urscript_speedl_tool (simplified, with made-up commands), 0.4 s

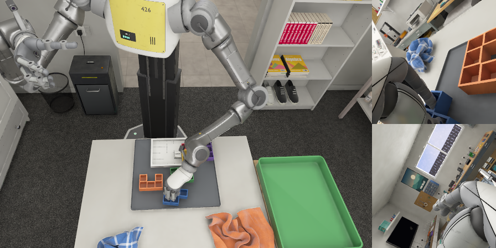R -278 412 504, 96 -14 -23, -23 4 -97, 104, tips 9 -10 133, 25 112 135, 7 113 135, -11 113 131. L 8 1058 434, -4 96 -27, 73 21 65, 3, tips 16 -36 134, 17 -63 135, 7 -47 79, -11 -43 70. Base. Camera 1087, 5 79 61, 100 -6 0

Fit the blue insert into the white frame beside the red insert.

right: speedl(in_tool([0.000, 0.000, 0.000, 0.00, 0.00, 0.00]), a=5)
right: rq_move(0)
right: set_thumb([0.000, 0.000, 0.000])
right: set_index([0.000, 0.000, 0.000])
right: set_middle([0.000, 0.000, 0.000])
right: set_ring([0.000, 0.000, 0.000])
left: speedl(in_tool([-0.004, -0.004, -0.017, 0.00, 0.00, 0.00]), a=5)
left: rq_move(255)
left: set_thumb([-0.002, -0.005, -0.004])
left: set_index([0.000, 0.004, -0.002])
left: set_middle([0.000, 0.000, -0.006])
left: set_ring([0.000, 0.000, -0.006])
set_base([0.000, 0.000, 0.000])
